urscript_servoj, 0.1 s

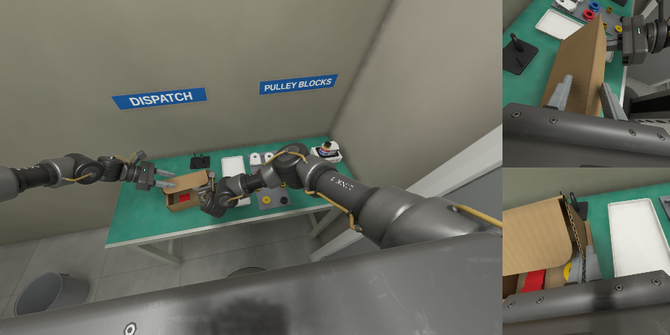R joints 62 -9 -119 72 -18 -69 -49, 558 104 96, 81 13 -57, 17 -99 1, 2. L joints 79 46 -123 78 -11 37 -121, 554 254 163, 6 -77 -63, -98 -16 10, 46. Torso joints 896. Base. Head -9 54. Camera 122 -11 783, 58 -9 -81, -15 -99 0
servoj([1.0773, -0.1535, -2.0719, 1.2579, -0.3196, -1.1998, -0.8555]) # right
rq_move(250) # right
servoj([1.3731, 0.8050, -2.1416, 1.3663, -0.1901, 0.6484, -2.1047]) # left
rq_move(149) # left
set_torso([0.896])
set_base([0.000, 0.000, 0.0000])
set_head([-0.1554, 0.9425])

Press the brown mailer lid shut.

servoj([1.0780, -0.1480, -2.0621, 1.2689, -0.3228, -1.1990, -0.8537]) # right
rq_move(199) # right
servoj([1.3681, 0.8022, -2.1434, 1.3650, -0.1919, 0.6382, -2.1029]) # left
set_base([0.000, 0.000, 0.0001])
